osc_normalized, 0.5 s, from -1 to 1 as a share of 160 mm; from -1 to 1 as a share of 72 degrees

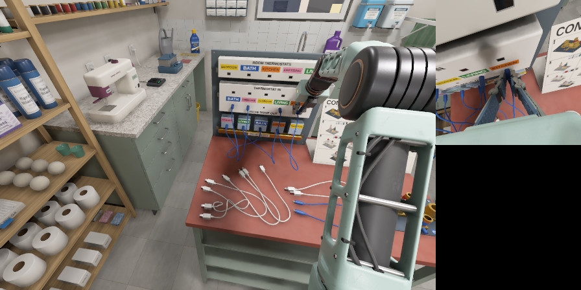R 763 -78 238, 59 -1 -81, -1 -100 0, 13. Base. Camera 4 149 636, 76 13 -64, 17 -99 0

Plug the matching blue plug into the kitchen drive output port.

[-0.005, -0.003, 0.008, 0.000, -0.005, -0.001, 0.66, -0.002, 0.000, 0.000]
